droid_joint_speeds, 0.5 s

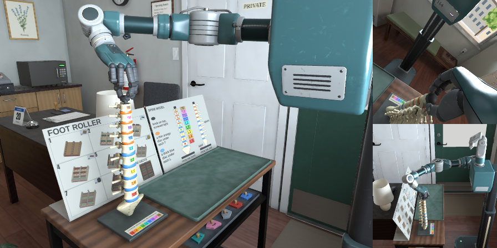R joints 93 -12 -89 38 123 -115 -123, 511 140 405, -1 1 -100, -100 0 1, 23, tips 15 28 125, 24 66 126, 6 67 126, -10 40 66, -21 39 59. Torso joints 824. Base. Camera -90 606 522, 61 -75 -27, -78 -63 -1

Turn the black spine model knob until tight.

[0.00, 0.00, 0.00, 0.00, 0.00, 0.00, 0.00, 0.95, 0.002, 0.022, -0.008, -0.002, -0.009, -0.004, 0.000, -0.017, -0.006, 0.000, 0.000, -0.006, 0.001, 0.002, -0.007, 0.000, 0.000, 0.000, 0.000]
